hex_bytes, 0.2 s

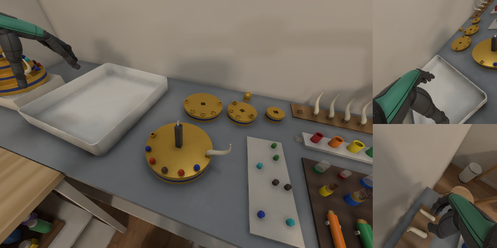R 694 337 379, -28 90 32, 90 37 -23, 24, tips 15 27 125, 24 66 125, 6 66 125, -10 40 66, -21 39 59. L -326 182 346, 0 100 0, -57 0 -82, 96, tips 15 12 123, 21 -106 124, 4 -106 125, -13 -107 122, -28 -104 102. Base. Head -3 31. Camera 405, 1 72 70, 100 -1 0

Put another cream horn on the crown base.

7FB82D832807808815C01800800800800800800800800800800800800800800800800800800800800800000800800800800800800800800800800800800800800800800800800800800
